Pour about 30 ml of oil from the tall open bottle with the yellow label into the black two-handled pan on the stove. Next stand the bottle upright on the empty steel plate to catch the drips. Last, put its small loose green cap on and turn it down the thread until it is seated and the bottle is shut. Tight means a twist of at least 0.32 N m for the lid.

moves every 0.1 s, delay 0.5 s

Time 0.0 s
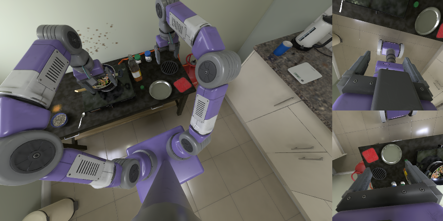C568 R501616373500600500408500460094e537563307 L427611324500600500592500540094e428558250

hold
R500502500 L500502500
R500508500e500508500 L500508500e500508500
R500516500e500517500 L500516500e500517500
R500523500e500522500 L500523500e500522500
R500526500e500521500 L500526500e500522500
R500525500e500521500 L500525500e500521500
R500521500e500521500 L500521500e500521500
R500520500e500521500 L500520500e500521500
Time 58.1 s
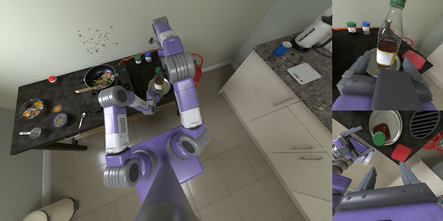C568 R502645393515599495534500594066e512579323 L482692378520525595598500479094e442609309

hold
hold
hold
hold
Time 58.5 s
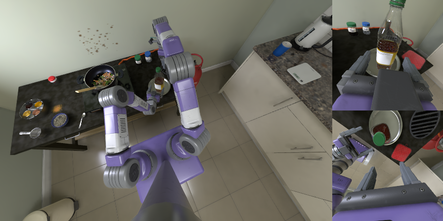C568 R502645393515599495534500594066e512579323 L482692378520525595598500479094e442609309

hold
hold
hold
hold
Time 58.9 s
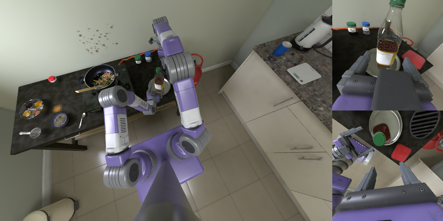C568 R502645393515599495534500594066e512579323 L482692378520525595598500479094e442609309

hold
hold
hold
hold
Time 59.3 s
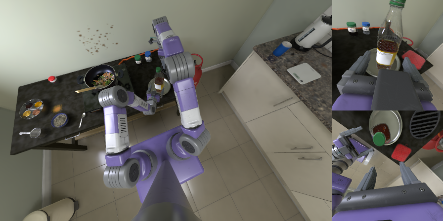C568 R502645393515599495534500594066e512579323 L482692378520525595598500479094e442609309

hold
hold
hold
hold
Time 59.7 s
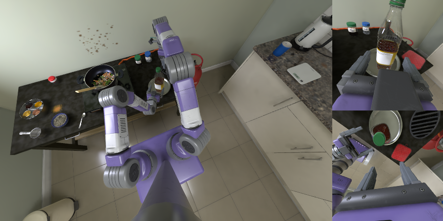C568 R502645393515599495534500594066e512579323 L482692378520525595598500479094e442609309

hold
hold
hold
hold
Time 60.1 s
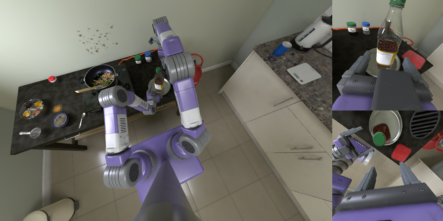C568 R502645393515599495534500594066e512579323 L482692378520525595598500479094e442609309

hold
hold
hold
hold
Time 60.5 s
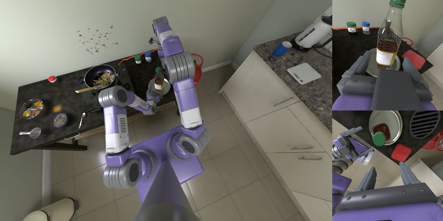C568 R502645393515599495534500594066e512579323 L482692378520525595598500479094e442609309

hold
hold
hold
hold
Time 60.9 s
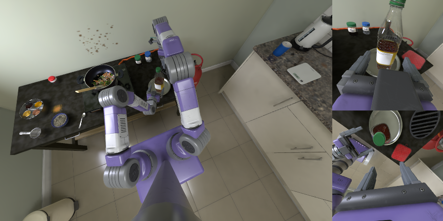C568 R502645393515599495534500594066e512579323 L482692378520525595598500479094e442609309

hold
hold
hold
hold
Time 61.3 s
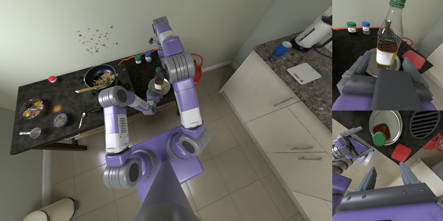C568 R502645393515599495534500594066e512579323 L482692378520525595598500479094e442609309

hold
hold
hold
hold
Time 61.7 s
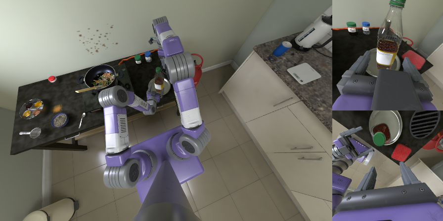C568 R502645393515599495534500594066e512579323 L482692378520525595598500479094e442609309

done
